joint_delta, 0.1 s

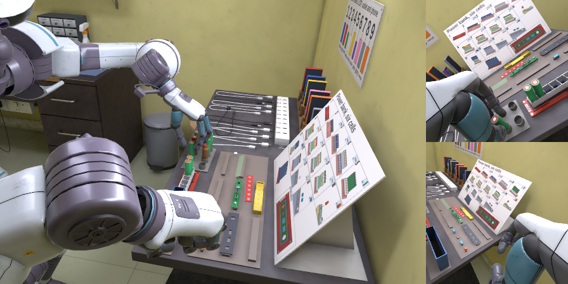R joints 114 67 -61 95 105 -73 1, 755 -355 169, -17 25 -95, 85 52 -1, 11, tips 24 36 133, 26 80 135, 9 54 92. L joints 115 54 -73 134 52 -91 75, 647 136 71, 4 0 -100, -100 1 -4, 24, tips 21 -36 153, 30 -80 155, 5 -80 155. Torso joints 275. Base. Camera 855 -712 578, -14 86 -50, 98 18 4

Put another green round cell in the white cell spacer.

Rt500499500i500500500m500500500 L500500500500500500500491t500495500i500506500m500506500 B500500500
